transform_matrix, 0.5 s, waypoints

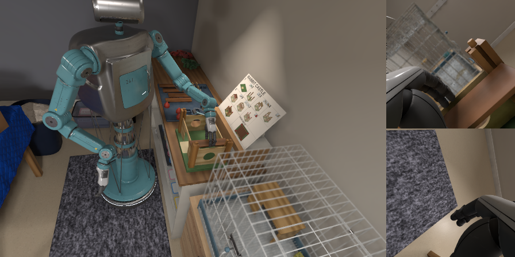R 156 -361 732, -53 -18 -83, 74 -57 -35, 96, tips 15 -12 123, 21 106 124, 4 106 125. L 568 98 974, 19 -18 -97, -68 69 -26, 55, tips 15 -12 124, 21 -82 125, 4 -82 125. Base. Camera 811 -725 1774, -30 70 -65, 85 51 15
right matrix: 0.411 0.741 -0.532 0.156 0.800 -0.573 -0.180 -0.361 -0.438 -0.351 -0.828 0.732; gripper: 0.096; thumb: 0.015 -0.012 0.123; index: 0.021 0.106 0.124; middle: 0.004 0.106 0.125
left matrix: -0.709 -0.679 0.191 0.568 -0.705 0.687 -0.177 0.098 -0.011 -0.261 -0.965 0.974; gripper: 0.055; thumb: 0.015 -0.012 0.124; index: 0.021 -0.082 0.125; middle: 0.004 -0.082 0.125
base: 0.000 0.000 0.000

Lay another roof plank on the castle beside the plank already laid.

left matrix: -0.709 -0.678 0.192 0.569 -0.705 0.687 -0.177 0.098 -0.012 -0.261 -0.965 0.975
base: 0.000 0.000 0.001
